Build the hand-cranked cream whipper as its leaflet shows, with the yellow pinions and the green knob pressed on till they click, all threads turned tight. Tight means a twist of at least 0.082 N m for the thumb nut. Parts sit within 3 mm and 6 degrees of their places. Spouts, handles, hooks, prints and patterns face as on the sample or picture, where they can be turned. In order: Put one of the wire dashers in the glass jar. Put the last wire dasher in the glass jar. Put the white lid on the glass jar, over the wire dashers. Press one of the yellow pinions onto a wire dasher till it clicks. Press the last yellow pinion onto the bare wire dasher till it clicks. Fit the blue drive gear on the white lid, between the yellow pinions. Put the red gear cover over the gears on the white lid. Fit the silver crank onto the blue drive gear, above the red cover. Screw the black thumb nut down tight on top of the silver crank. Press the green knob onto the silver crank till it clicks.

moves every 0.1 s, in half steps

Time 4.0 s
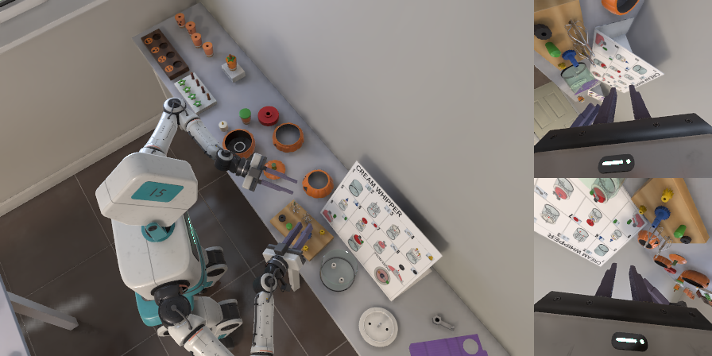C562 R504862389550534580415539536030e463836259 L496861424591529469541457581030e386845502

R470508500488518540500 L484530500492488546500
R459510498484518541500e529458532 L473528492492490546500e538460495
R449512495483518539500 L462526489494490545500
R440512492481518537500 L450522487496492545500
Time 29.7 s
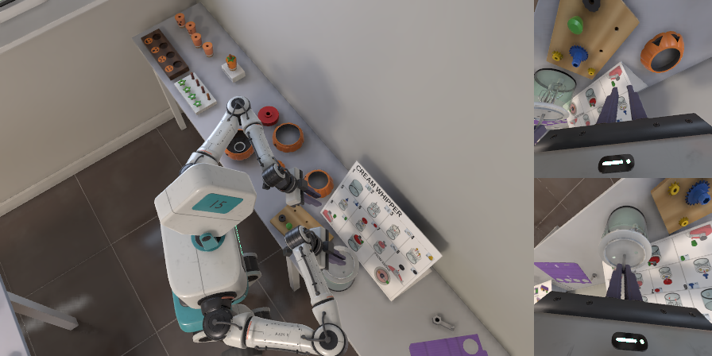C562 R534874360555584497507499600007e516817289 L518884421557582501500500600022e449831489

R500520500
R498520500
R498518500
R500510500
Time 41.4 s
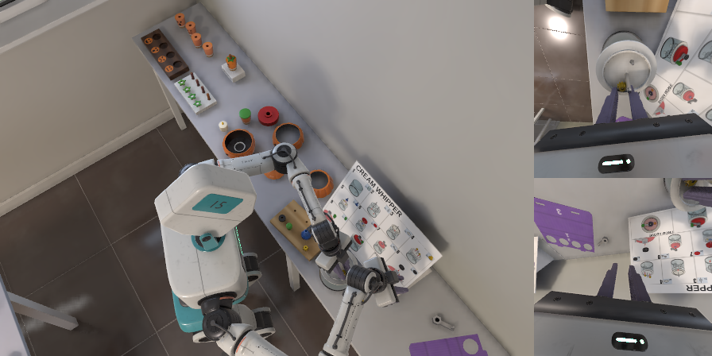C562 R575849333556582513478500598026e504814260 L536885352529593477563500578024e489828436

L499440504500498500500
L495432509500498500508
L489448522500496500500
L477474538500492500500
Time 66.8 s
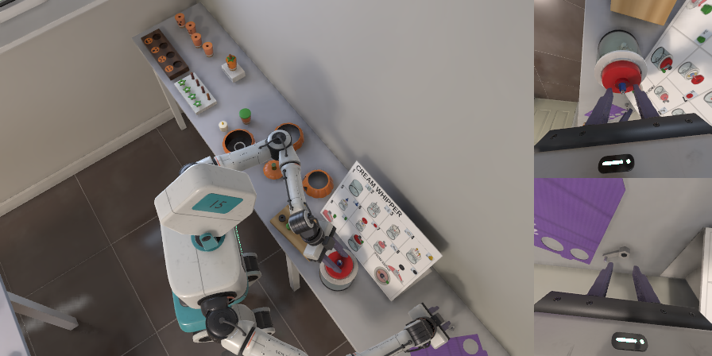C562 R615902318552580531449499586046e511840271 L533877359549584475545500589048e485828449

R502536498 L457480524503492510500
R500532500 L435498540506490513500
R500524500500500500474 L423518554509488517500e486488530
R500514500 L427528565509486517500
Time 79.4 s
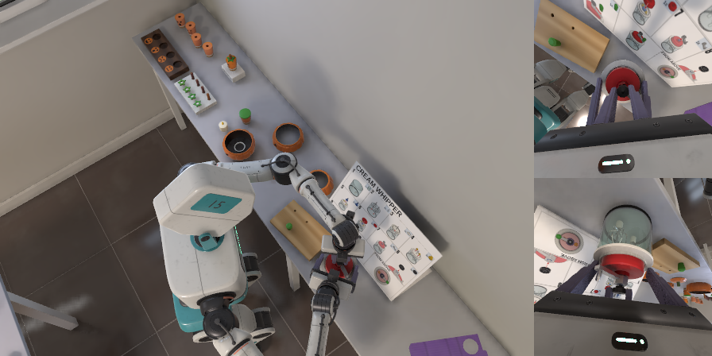C562 R532886363527569567407500537111e494830246 L532874360501600500597499474027e490820421

L504506501500612500500
L504506501500612500500e500498502
L504506501500610500500
L504506501500610500500
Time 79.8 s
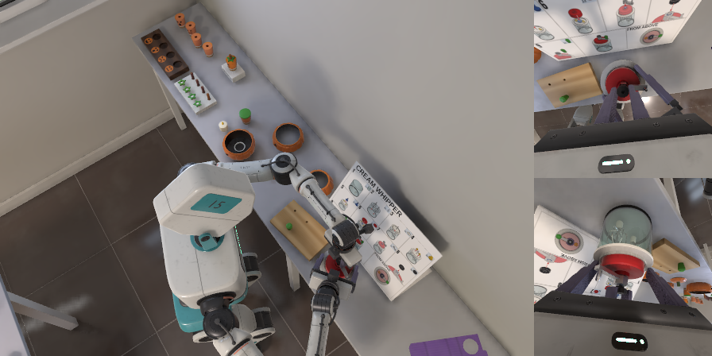C562 R532886363527569567407500537111e494830246 L532874360500600500546499411027e490820422

L506506501500610500500
L506506501500612500500
L506506501500612500513e500500500
L506506499500610500500
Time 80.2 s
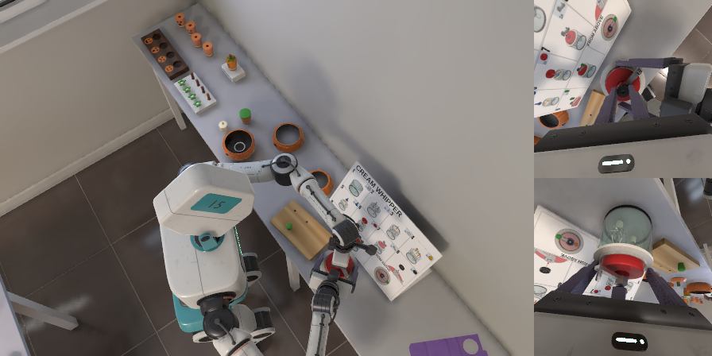C562 R532886363527569567407500537111e494830246 L532874360500600500465500406027e490821421

L506506499500602500500
L504506499500564500500
L504506499500524500500
hold
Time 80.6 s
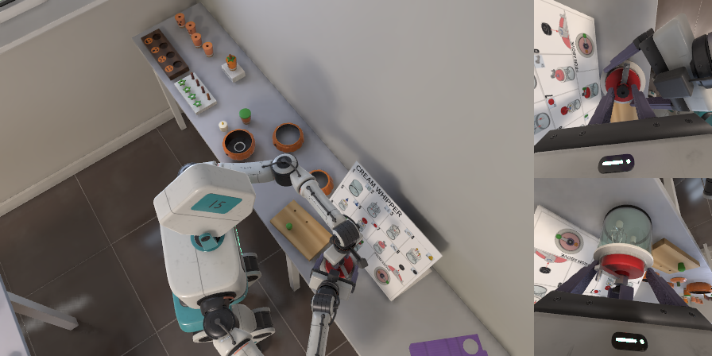C562 R532886363527569567407500537111e494830246 L532874360500600500425500434040e490821421

hold
hold
hold
L504502499500454500500e498492502
L504502499500406500500
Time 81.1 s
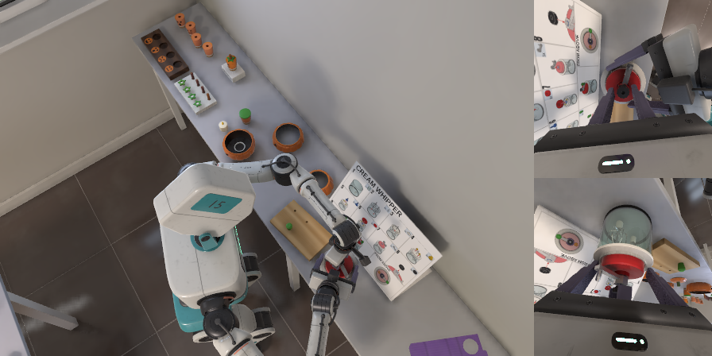C562 R532886363527569567407500537111e493830246 L532874360500600500443500418040e490821421

L502500502500390500500
L502502502500390500500
L502502500500390500500
L502502500500390500500e500494500
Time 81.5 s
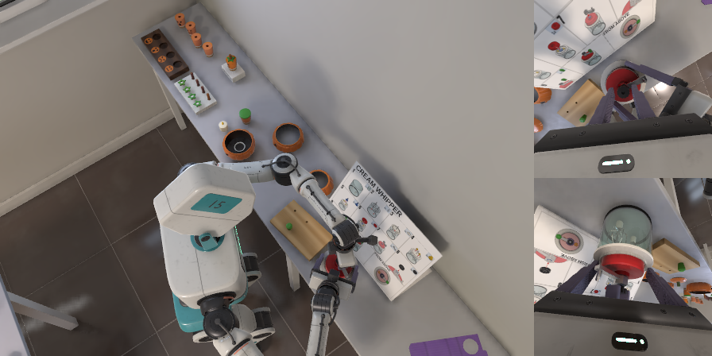C562 R532886363527569567407500537111e493830246 L532874360501600500512500401040e490821422

L504502499500390500500
L504502499500390500500
L502502500500390502500
L502502500500390500500e500494498
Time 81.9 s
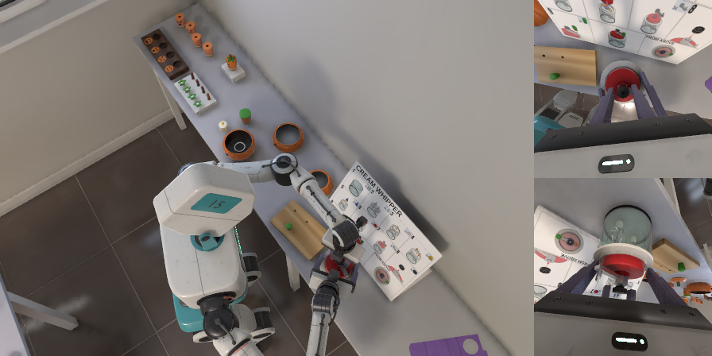C562 R532886363527569567407500537111e494829246 L532874360500600500587500451040e490821421

L502502500500390500500
L502502502500390500500
L504502501500390500500e500494498
L502502500500390500500
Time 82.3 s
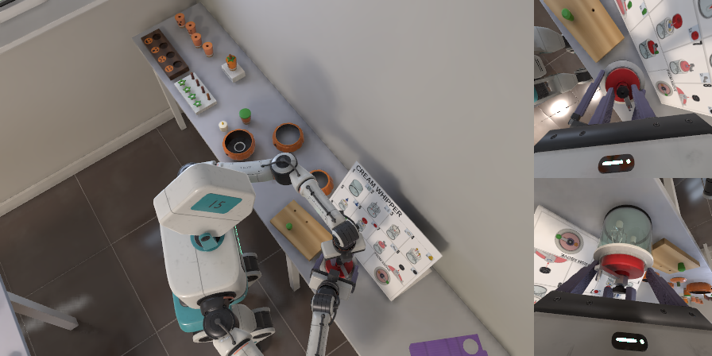C562 R532886363527569567407500537111e493829246 L532874361501600501595499532040e490819421

L502502500498390500500
L502502500498390502500
L504502499500390502500e498494498
L504502499500390500500
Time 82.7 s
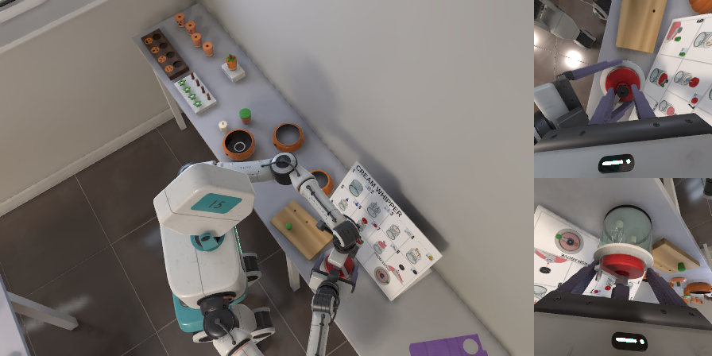C562 R532886363527569567407500537111e493829246 L532874360500600500540500592040e490819421

L502502500500390500500
L502502500500390500500
L502502500500390500500e500496500
L502502500498390502500
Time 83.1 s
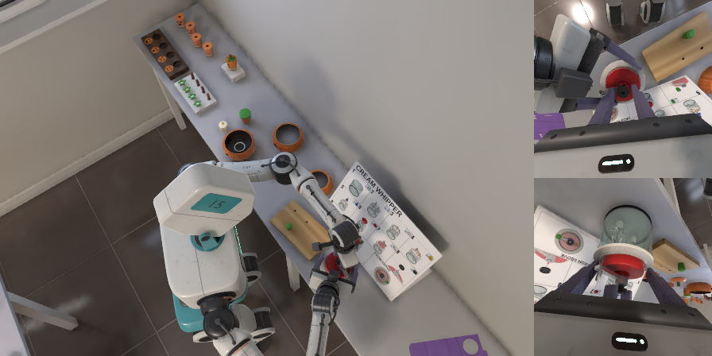C562 R532886363527569567407500537111e494829246 L532874360500600500459500591040e490819421

L504502501498390500500
L504502501500390500500e498492502
L502502500500390500500
L502502500500390500485
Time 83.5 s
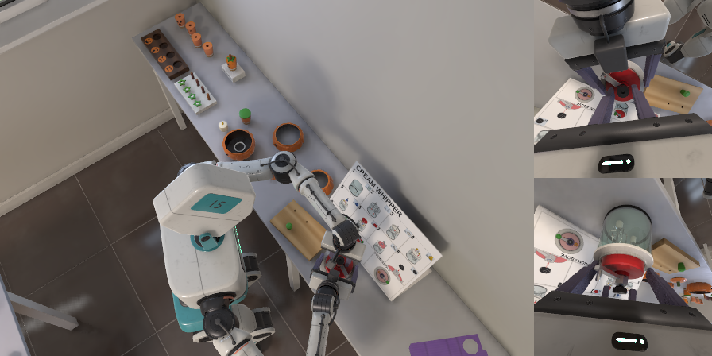C562 R532886363527569567407500537111e493830246 L532874360500600500405500530040e490818422

L504502499500390500500
L504502499500398502500e498494498
L502502500498438502500
L504502499500478500500
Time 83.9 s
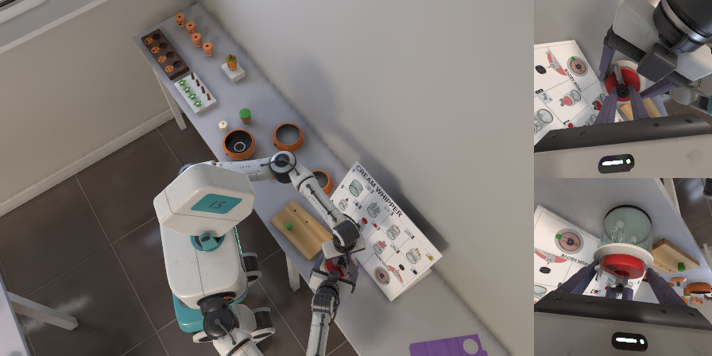C562 R532886363527569567407500537111e493830246 L532874360500600500404500472027e490817422

hold
L504502499500500500497
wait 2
L504502499500546500500
L504502499500594500500
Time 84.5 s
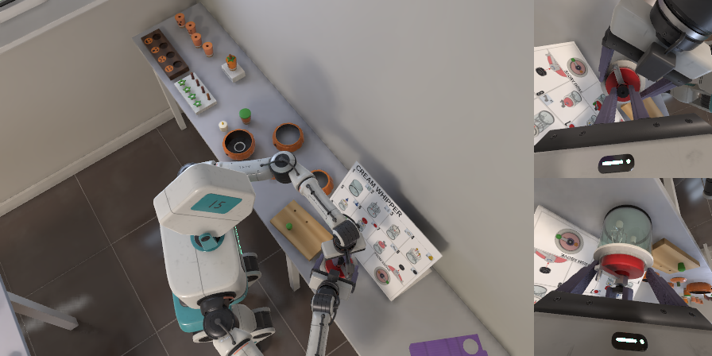C562 R532886363527569567407500537111e493830246 L532874360500600500403500476027e490817421

L504502499500610500500
L504502499500610500500e500500500
L504502501500610500500
L502502502500610500500
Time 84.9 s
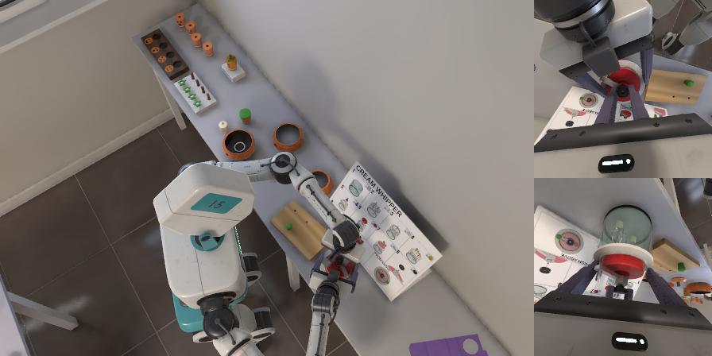C562 R532886363527569567407500537111e494829246 L532874360500600500422500563027e490818421

L504502501500610500500
L504502499500610502500e498502500
L504502499500610500500
L504502499500610500500
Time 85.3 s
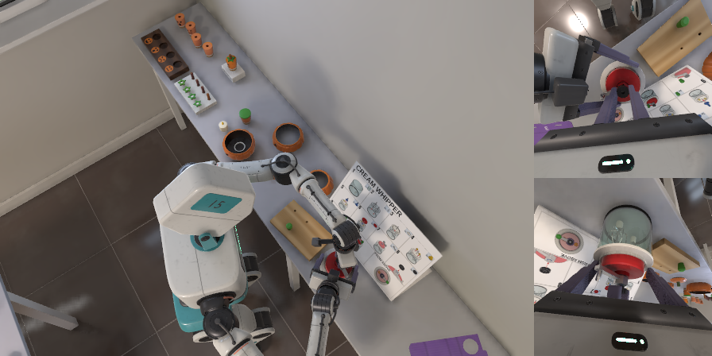C562 R532886363527569567407500537111e494829246 L532874360500600500495500600027e490819421

L504502501500610500500e500498500
L504502501500610500500
L504502501500610500500
L504502501500610500500
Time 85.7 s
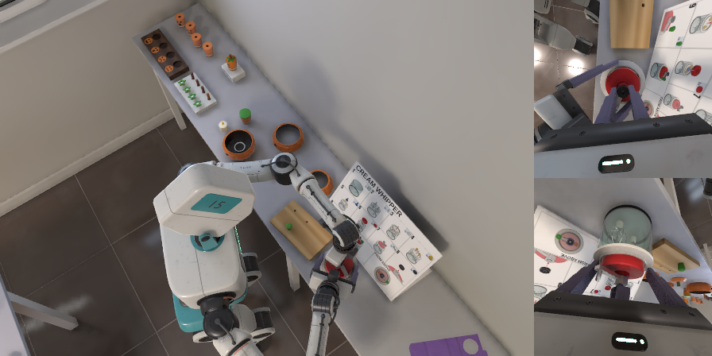C562 R532886363527569567407500537111e494830246 L532874360500600500571500571027e490820421

L504502499500610500500e500500500
L504502501500610500500
L504502501500610500500
L504502501500610500500e500496500
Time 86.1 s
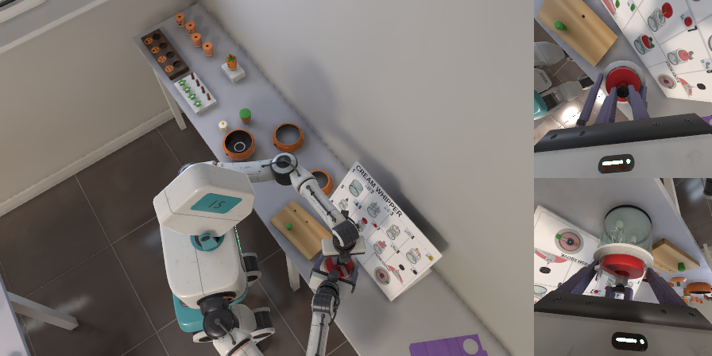C562 R532886363527569567407500537111e494829246 L532874360500600500600500495027e490820421

L504502499500610500500
L504502499500610500500
L504502499500610500500
L504502499500610500500
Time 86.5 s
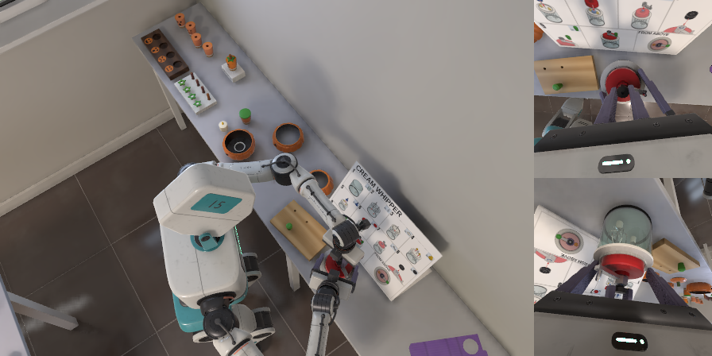C562 R532886363527569567407500537111e493830246 L532874360500600500571500430027e490821421

L504502499500610500500e500498500
L504502499500610500500
L504502499500610500500
L504502499500610500513
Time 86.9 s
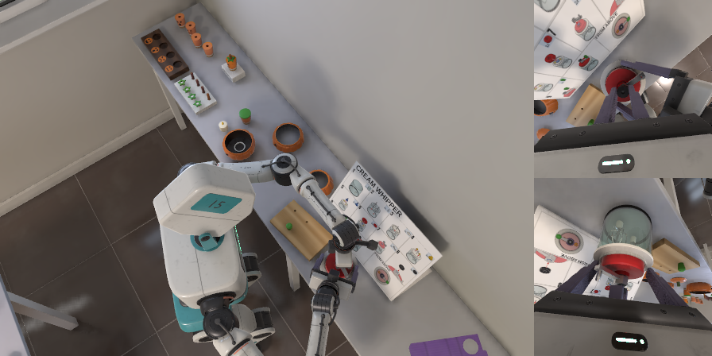C562 R532886363527569567407500537111e494829246 L532875360500600500485500401027e490821421

L504502499500610500500e500500500
L504502499500602500500
L502502500500564500500
hold
